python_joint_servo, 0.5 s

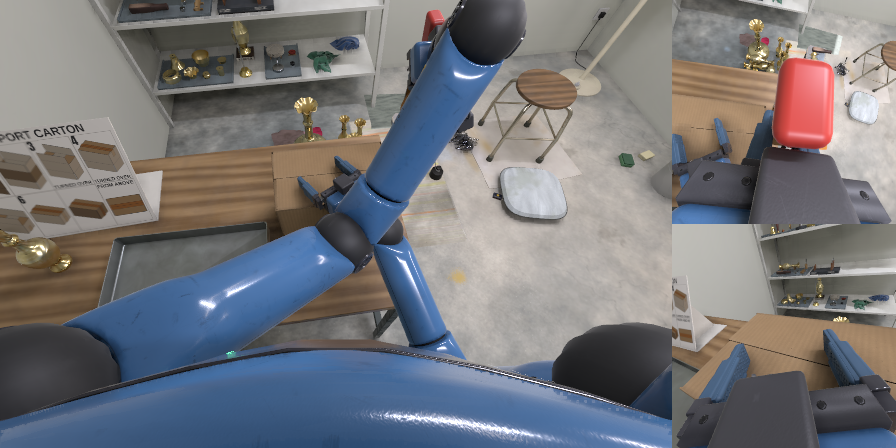R joints -23 -6 116 23 -34 -22, 540 34 226, 79 58 -20, 59 -81 0, 94. L joints -47 53 94 -32 -113 30, 578 -156 446, 65 2 -76, 7 -100 3, 26. Torso joints 729. Base. Head 0 62. Camera 94 0 806, 47 0 -88, 0 -100 0
right.servo_j([-0.405, -0.109, 2.024, 0.404, -0.588, -0.386])
right.gripper.move(0.094)
left.servo_j([-0.816, 0.917, 1.639, -0.558, -1.981, 0.517])
left.gripper.move(0.026)
torso.move(0.729)
base.move(0.000, 0.000, 0.000)
head.move(-0.001, 1.081)

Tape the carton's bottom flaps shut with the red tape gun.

right.servo_j([-0.406, -0.110, 2.019, 0.399, -0.599, -0.382])
left.servo_j([-0.841, 0.935, 1.619, -0.535, -1.975, 0.572])
left.gripper.move(0.000)
